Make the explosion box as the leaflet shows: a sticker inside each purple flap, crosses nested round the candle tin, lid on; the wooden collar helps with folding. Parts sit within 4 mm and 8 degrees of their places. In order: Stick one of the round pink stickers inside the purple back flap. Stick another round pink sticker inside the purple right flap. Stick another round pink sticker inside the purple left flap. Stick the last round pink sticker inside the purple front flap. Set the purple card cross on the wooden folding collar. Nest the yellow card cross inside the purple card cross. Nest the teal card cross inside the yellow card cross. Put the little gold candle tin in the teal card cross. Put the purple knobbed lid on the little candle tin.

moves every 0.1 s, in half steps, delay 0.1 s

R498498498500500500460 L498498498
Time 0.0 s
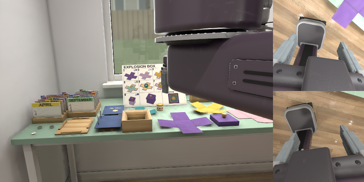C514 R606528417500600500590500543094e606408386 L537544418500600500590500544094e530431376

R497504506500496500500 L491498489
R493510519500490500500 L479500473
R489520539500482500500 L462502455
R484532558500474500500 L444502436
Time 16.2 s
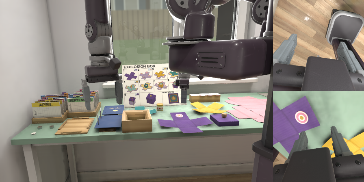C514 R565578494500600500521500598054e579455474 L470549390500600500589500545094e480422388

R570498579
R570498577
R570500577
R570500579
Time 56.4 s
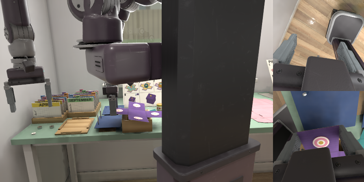C514 R469577456500600500497500600087e492454444 L412549389500600500590500544094e421422387

hold
hold
R498510500500498502500
R494522501
R496524501500498500500
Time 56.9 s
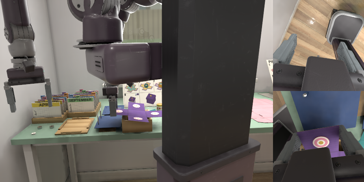C514 R469578455500600500496500600087e492455444 L412549389500600500590500544094e421422387

R498518500
R500508500
R502502498500500500510
hold
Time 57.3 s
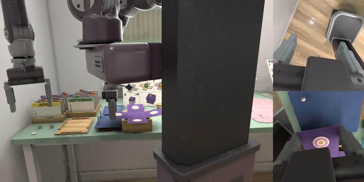C514 R468582456500600500495500600087e491460445 L412549389500600500590500544094e421422387

hold
R502498500
R502496500
R502486500
R502478498
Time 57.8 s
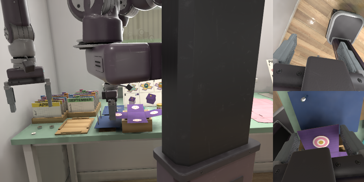C514 R468582456500600500495500600094e491460445 L412549389500600500590500544094e421422387

R504484499
hold
R502498500
hold
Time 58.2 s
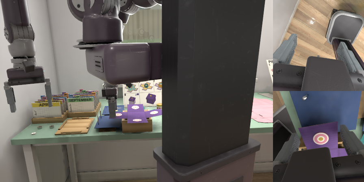C514 R468579456500600500495500600094e491457444 L412549389500600500590500544094e421422387

hold
hold
R502480498
R508464501500502502496
R535464507500508502500
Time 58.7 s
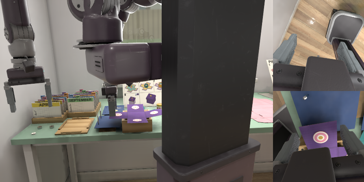C514 R469575456500600500496500600094e493453444 L412549389500600500590500544094e421422387

R565474512500512500500
R589486517500516498500
R600494521500522498500
R604498521500522500500
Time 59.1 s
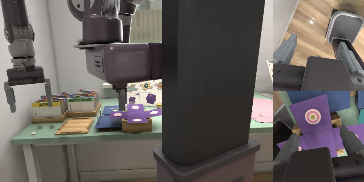C514 R483572459500600500506500600094e498448448 L412549389500600500590500544094e421422387

R604500521500522500500
R604500521500522498500e547494556
R604500521498522500500e553496559
R604500519498522500500e563500558
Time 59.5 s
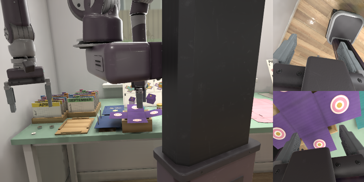C514 R506572464499600500523500597090e508445459 L412549389500600500590500544094e421422387

R604500519500522498500e572500553
R604498521502522498500e580502551
R604500521502522498500e588502552 Le502500500
R604500521500522498500
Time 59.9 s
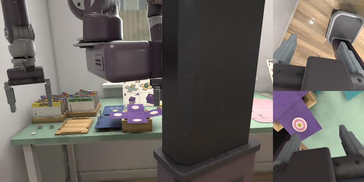C514 R529572469499600500539501592090e525445472 L412549389500600500590500544094e421422386

R604500523500522498500
R604500521500522498500
R604500521500522498500
R604500521500522498500
